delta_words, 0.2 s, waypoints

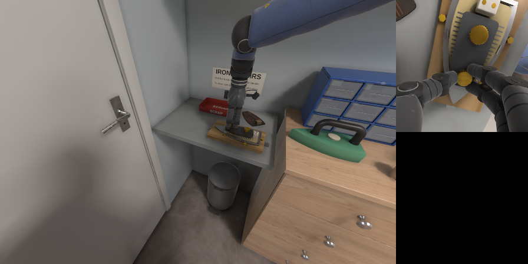R 155 377 544, 0 100 0, -22 0 -98, 12, tips 0 -17 175, 15 18 178, -15 16 177. Base. Camera 1301, 0 62 79, 100 0 0

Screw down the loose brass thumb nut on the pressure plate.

R right 1 up 1 cw 25 close 12t500523488i500481492m500480492 B500500500
